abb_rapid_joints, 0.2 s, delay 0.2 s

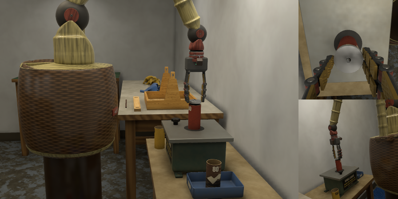R joints -23 20 39 94 0 27 -84, 510 200 312, 0 0 -100, -96 -28 0, 56. Torso joints 425. Base. Camera 596 -1128 574, -21 96 -20, 98 22 0
MoveAbsJ [-22.6,20.4,39.3,93.6,0.0,26.6,-83.6], vmax, fine, tool0;
g_MoveTo 55.6;
Set_torso [425.2];
Set_base [0.0,0.0,0.0];

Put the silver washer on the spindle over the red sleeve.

MoveAbsJ [-22.8,20.4,39.2,93.6,0.0,26.7,-83.4], vmax, fine, tool0;
g_MoveTo 47.5;
Set_base [0.1,0.1,0.0];
